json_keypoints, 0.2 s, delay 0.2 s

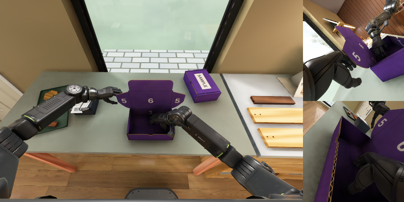R 453 -34 874, 1 1 -100, 50 87 1, 70, tips 12 -2 104, 18 81 105, 3 80 105, -10 81 102, -23 82 89. L 548 173 981, 15 -52 -84, -24 81 -54, 31, tips 12 -17 104, 17 -61 105, 3 -61 105, -10 -62 102, -23 -63 92. Base. Head 0 52. Camera 127 1 1519, 61 0 -79, 0 -100 0
{"right": {"points": [452.1, -35.6, 993.9, 430.6, -73.5, 873.3, 475.9, 4.8, 874.6], "thumb": [12.5, -2.5, 104.1], "index": [18.1, 81.0, 105.2], "middle": [3.1, 80.2, 104.7], "ring": [-10.4, 81.3, 102.4], "little": [-23.0, 82.0, 88.9]}, "left": {"points": [530.4, 235.4, 1081.7, 542.4, 193.3, 967.1, 554.4, 152.4, 994.7], "thumb": [12.4, -17.4, 104.1], "index": [17.4, -60.9, 105.0], "middle": [3.3, -60.6, 104.9], "ring": [-10.5, -61.7, 101.7], "little": [-23.3, -63.5, 91.5]}, "base": [0.0, 0.0, 0.000], "head": [0.001, 0.908]}

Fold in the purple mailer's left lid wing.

{"right": {"points": [451.9, -36.0, 982.5, 429.1, -75.2, 862.4, 474.7, 3.6, 862.5], "thumb": [13.1, -2.0, 104.3], "index": [18.1, 80.9, 105.2], "middle": [4.2, 82.1, 105.8], "ring": [-10.4, 81.5, 102.4], "little": [-22.9, 82.2, 89.0]}, "left": {"points": [505.5, 237.3, 1081.8, 519.4, 195.2, 967.5, 532.0, 154.9, 994.9], "thumb": [11.8, -17.6, 104.2], "middle": [2.8, -60.2, 105.0], "little": [-23.3, -64.1, 91.5]}}
